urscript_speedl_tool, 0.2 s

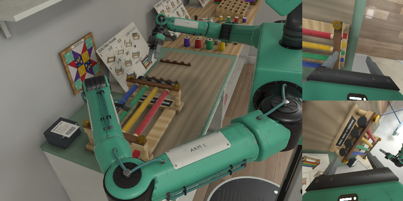R -59 640 1183, -28 65 -71, 42 -58 -70, 90. L -217 643 648, 0 100 0, -44 0 -90, 90. Base. Camera 1677, -6 61 79, 99 10 0

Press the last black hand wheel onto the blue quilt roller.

speedl(in_tool([0.007, 0.007, -0.014, 0.27, 0.22, 0.00]), a=5) # right
rq_move(45) # right
speedl(in_tool([0.001, 0.002, 0.001, 0.00, 0.00, 0.00]), a=5) # left
rq_move(46) # left
set_base([0.000, 0.000, 0.00])
